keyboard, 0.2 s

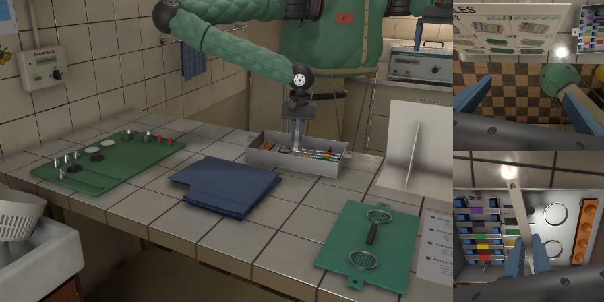R 239 499 1268, 0 100 0, -98 0 20, 13. L 627 192 1199, 0 100 0, -74 0 67, 110. Base. Camera 589, 0 40 92, 100 0 0

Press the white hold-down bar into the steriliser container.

R> d46 f6 s10 e6 x13
